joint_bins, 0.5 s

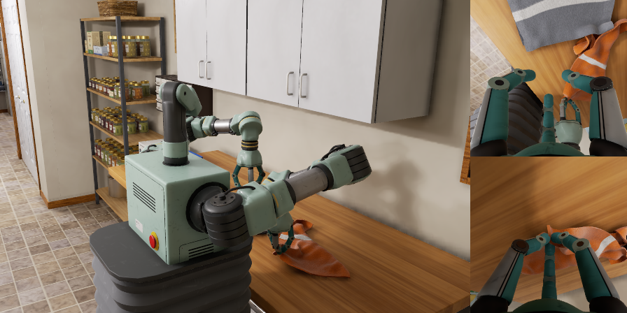R joints 104 8 -116 118 -120 72 -123, 401 28 70, 16 8 -98, 80 57 18, 3, tips 0 -6 148, 9 8 148, -9 8 148. L joints 99 51 -84 118 -121 123 27, 425 242 211, 0 0 -100, 100 3 0, 49, tips 0 33 147, 28 -16 146, -28 -16 147. Torso joints 480. Base. Camera -441 -989 765, 53 80 -28, 84 -55 1

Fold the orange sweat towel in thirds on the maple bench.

152 136 148 157 134 155 181 45 128 128 128 128 128 128 128 128 128 125 125 134 131 126 132 159 90 128 128 128 128 128 128 128 128 128 128 128 128 128
